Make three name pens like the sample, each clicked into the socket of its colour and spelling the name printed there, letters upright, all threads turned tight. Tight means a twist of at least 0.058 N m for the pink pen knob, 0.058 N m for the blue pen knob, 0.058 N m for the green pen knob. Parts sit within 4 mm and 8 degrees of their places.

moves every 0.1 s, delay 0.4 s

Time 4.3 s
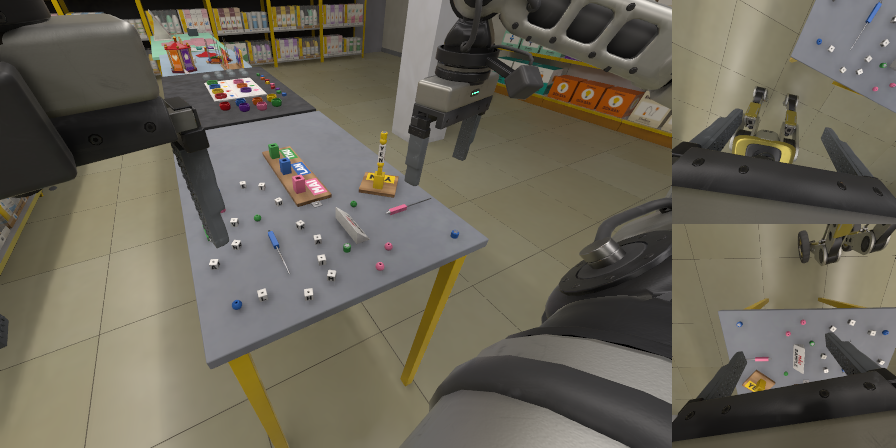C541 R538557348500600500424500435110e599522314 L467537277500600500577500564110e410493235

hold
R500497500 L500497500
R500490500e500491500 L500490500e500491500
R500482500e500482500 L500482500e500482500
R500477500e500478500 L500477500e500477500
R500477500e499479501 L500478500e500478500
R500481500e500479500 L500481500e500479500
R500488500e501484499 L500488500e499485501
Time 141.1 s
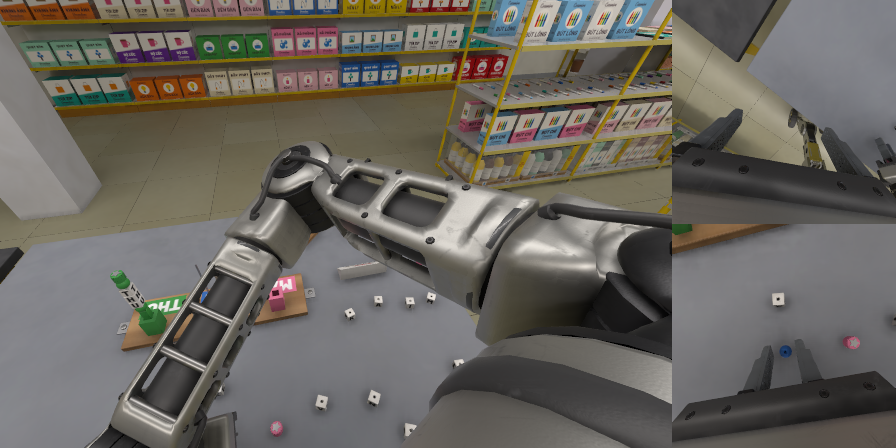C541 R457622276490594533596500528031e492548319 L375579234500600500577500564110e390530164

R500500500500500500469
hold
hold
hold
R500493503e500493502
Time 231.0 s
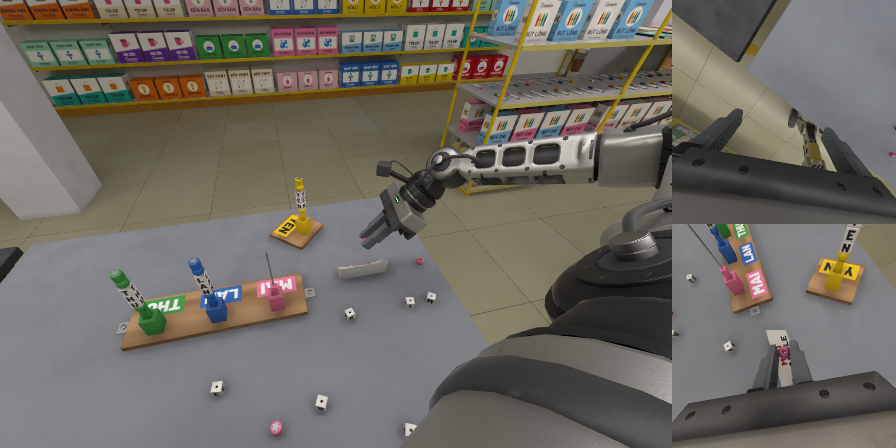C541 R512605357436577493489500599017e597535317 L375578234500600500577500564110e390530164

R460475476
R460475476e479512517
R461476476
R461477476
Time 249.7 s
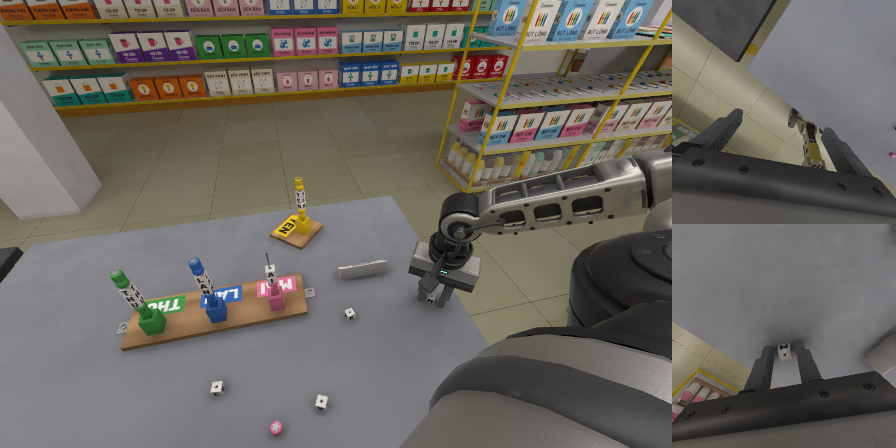C541 R548626336500600500408500539030e603532310 L375579234500600500577500564110e390530164

hold
R496494500500499500500
R490483499500497500500
R479474499500495500500
R466471498500492500500
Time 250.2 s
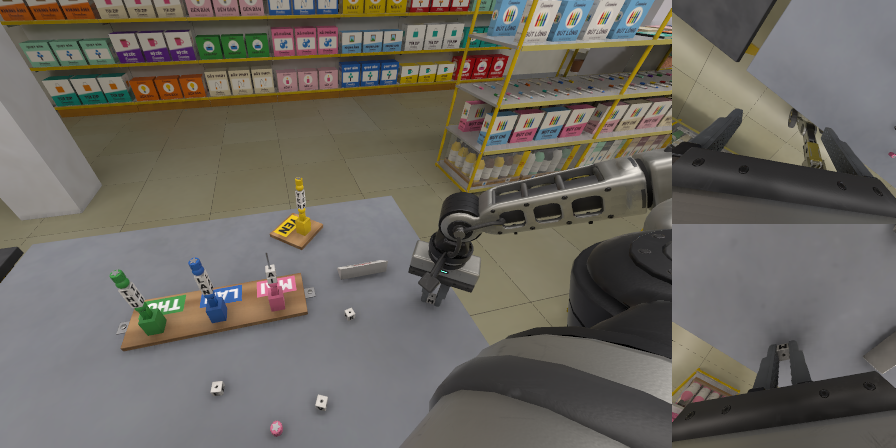C541 R548626336500600500408500539015e603532310 L375579234500600500577500564110e390530164

R456472497499490500500
R453474497500489500500
R452476498500489500500
R452476497500488500500
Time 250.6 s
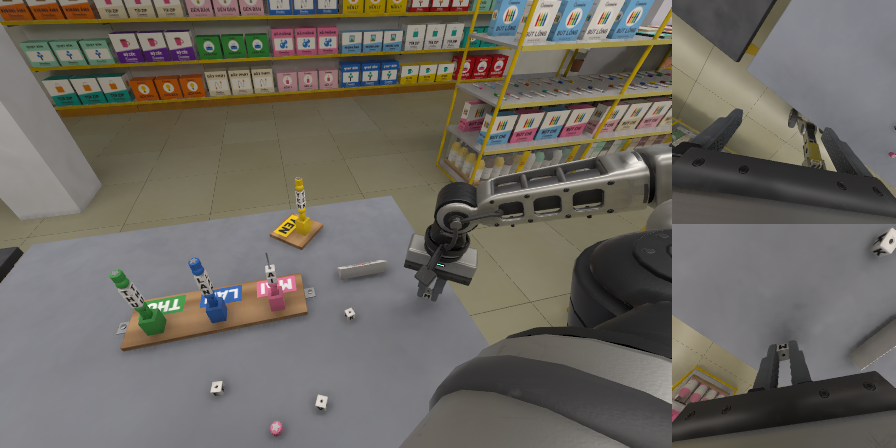C541 R543619336500600501406500535015e603532310 L375578234500600500577500564110e389530164

R452476497500488500500
R453476497500489500500e461502528
R453476498500489500500e458498526
R452476498500489500500e455495524
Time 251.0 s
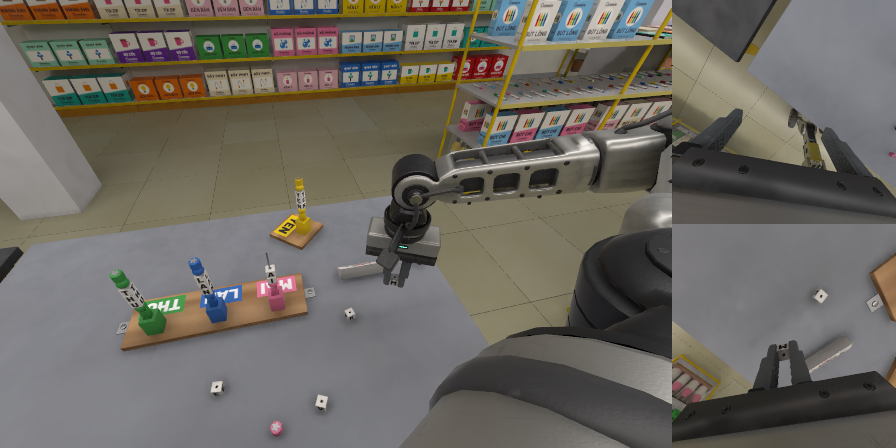C541 R524608334500600500402500520015e593536321 L375578234500600500577500564110e390530164

R452476497500488500500e452495520
R453475497500488500500e454494516
R453476497500489501500e454493512
R454478497500489501500e453494508
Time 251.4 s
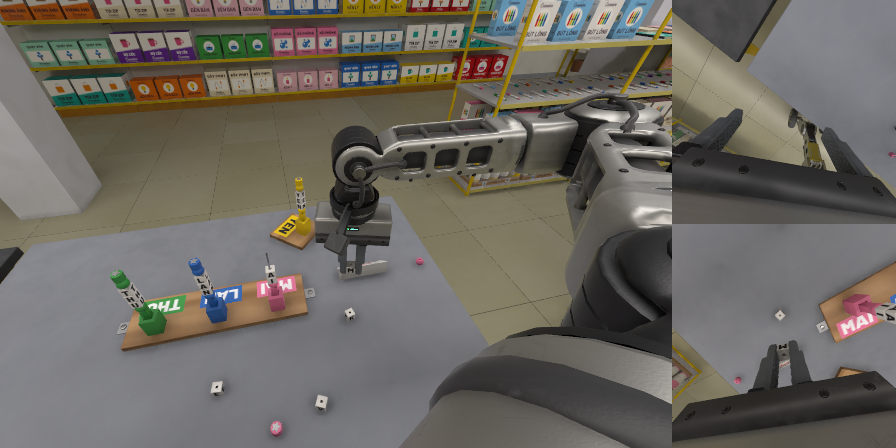C541 R504598333500600500400500503015e575538333 L375579235500600500577500564110e390530164

R462485497500491500500
R475497499500494500500
R488505500
R496504500500499501500
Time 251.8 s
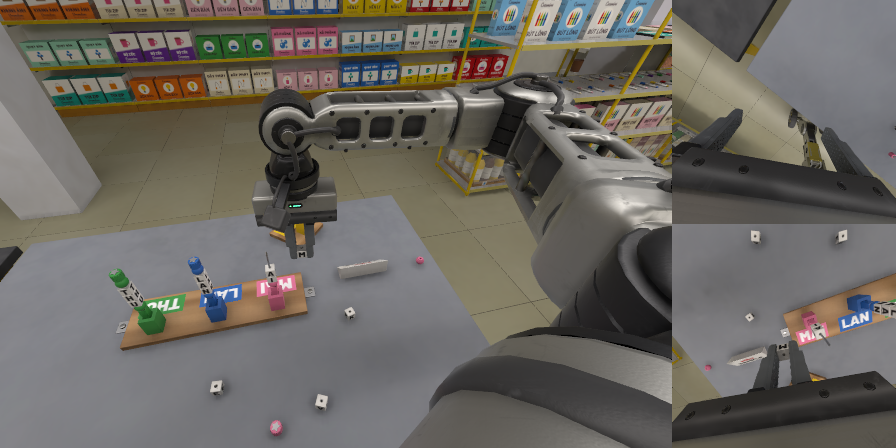C541 R483586331500600500401500486015e555534340 L375578234500600500577500564110e389530164

R499501500
hold
hold
R500504501
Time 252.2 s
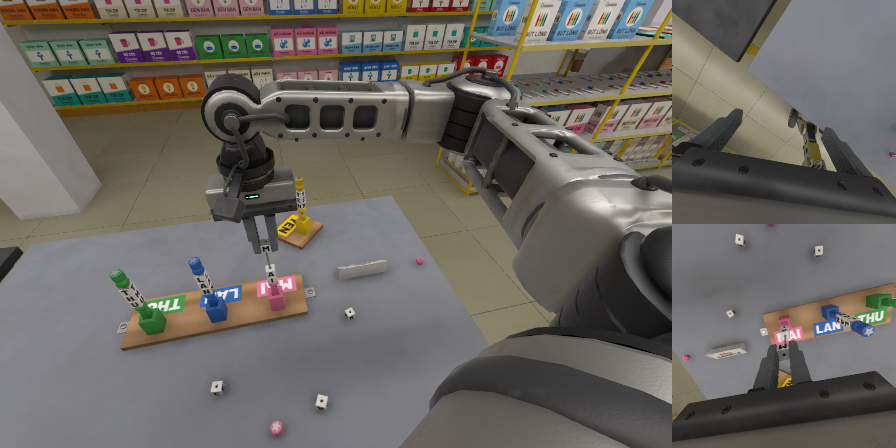C541 R471584330500600500403500476015e542534341 L375578234500600500577500564110e390530164

R500509501
R500516500
R500521500
R500521500
R500518500
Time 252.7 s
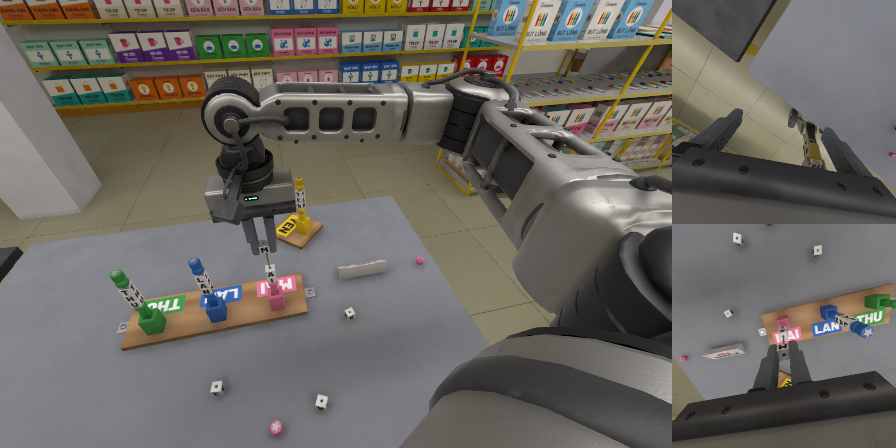C541 R471585330500600500403500476015e542534341 L375578234500600500577500564110e390530164

R500511500
hold
hold
R500500500500500500516
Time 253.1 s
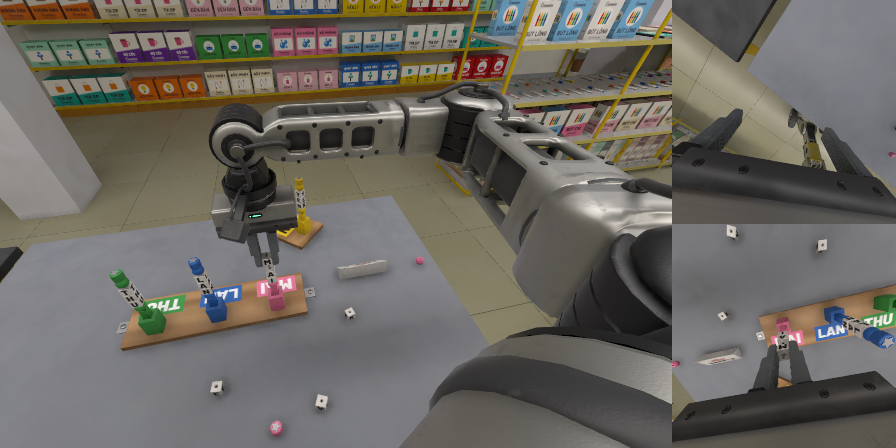C541 R471592330500600500403500476015e543538341 L375578234500600500577500564110e390530164

hold
hold
hold
R500498502
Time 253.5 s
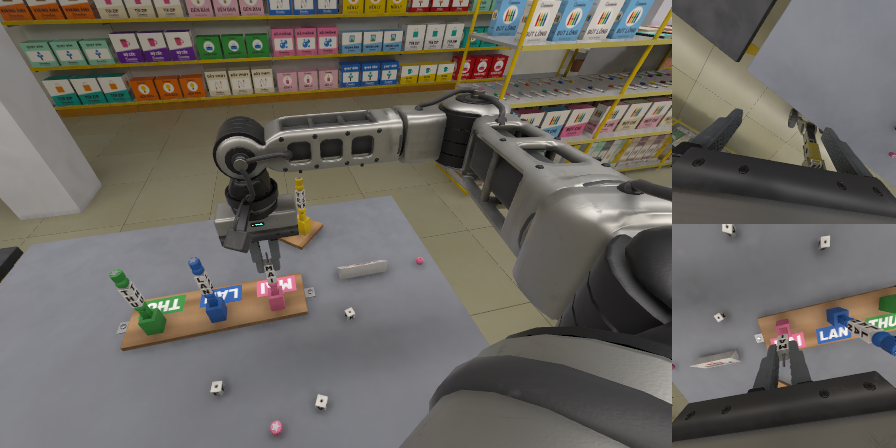C541 R471595330500600500403500476015e543539341 L375578234500600500577500564110e390530164

R497491512
R499484522
R518487523
R541494519
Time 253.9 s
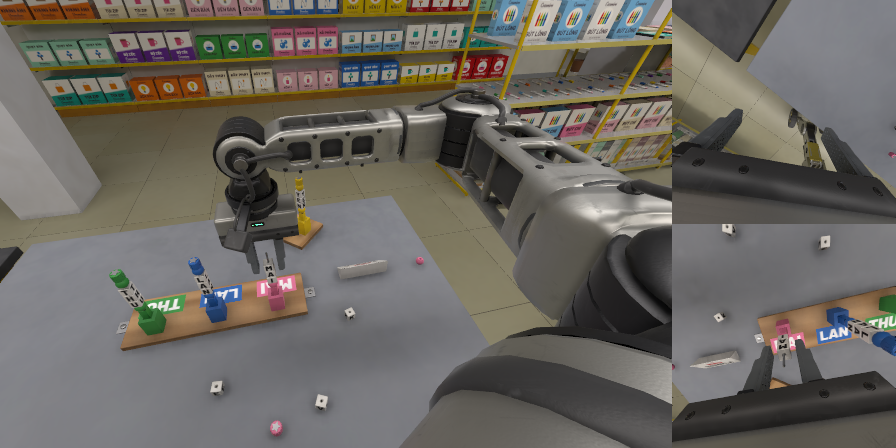C541 R471595330500600500403500476031e543539341 L375578234500600500577500564110e390530164

R553498517500499500500
R554499516
R553500516
R553502516500499499500
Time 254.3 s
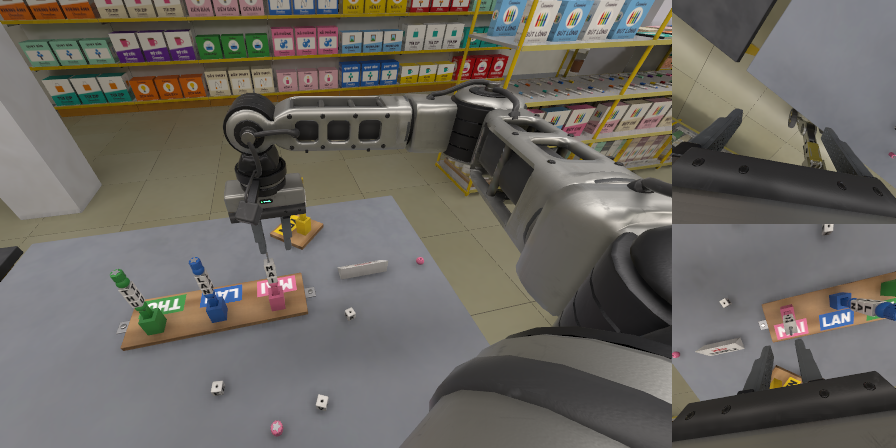C541 R476590338500600500403500476031e546537341 L375578235500600500577500564110e390530164

R553506516
R552510516
R550517515500499500500
R548524514
